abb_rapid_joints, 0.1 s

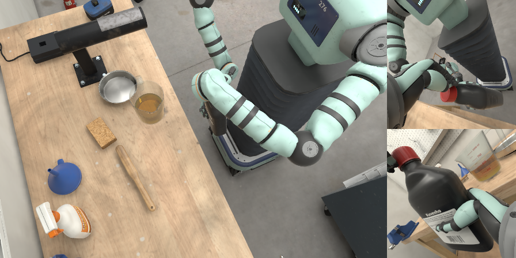R joints 61 21 -118 91 -33 -83 -108, 389 70 943, 19 98 0, 98 -19 -5, 50, tips 14 4 105, 16 67 105, 3 67 105. L joints 64 38 -53 95 145 -114 -36, 377 70 1077, 1 3 -100, 78 63 2, 0, tips 8 -47 99, 15 -37 102, 3 -52 105. Torso joints 370. Camera 664 433 1875, -18 -33 -93, -91 41 3
T_ROB_R: MoveAbsJ [61.3,21.4,-118.5,90.8,-32.9,-83.1,-108.5], vmax, fine, tool0;
T_ROB_R: g_MoveTo 50.3;
T_ROB_R: Set_thumb [14.3,3.8,105.2];
T_ROB_R: Set_index [16.2,66.9,105.1];
T_ROB_R: Set_middle [3.0,66.5,105.4];
T_ROB_L: MoveAbsJ [63.7,38.0,-53.0,94.6,145.2,-114.1,-36.5], vmax, fine, tool0;
T_ROB_L: g_MoveTo 0.0;
T_ROB_L: Set_thumb [8.3,-46.6,99.4];
T_ROB_L: Set_index [15.5,-37.4,101.5];
T_ROB_L: Set_middle [3.2,-51.9,104.8];
Set_torso [370.3];

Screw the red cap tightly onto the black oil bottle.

T_ROB_R: MoveAbsJ [61.1,21.2,-118.5,90.8,-32.9,-83.6,-109.0], vmax, fine, tool0;
T_ROB_R: g_MoveTo 35.6;
T_ROB_R: Set_thumb [8.7,46.8,94.2];
T_ROB_R: Set_index [16.9,38.1,96.1];
T_ROB_R: Set_middle [3.6,52.1,100.6];
T_ROB_L: MoveAbsJ [63.7,38.0,-53.0,94.6,145.0,-113.9,-36.4], vmax, fine, tool0;
T_ROB_L: g_MoveTo 5.3;
T_ROB_L: Set_thumb [12.3,-27.6,104.4];
T_ROB_L: Set_index [17.5,-53.4,106.5];
T_ROB_L: Set_middle [3.2,-63.9,105.8];
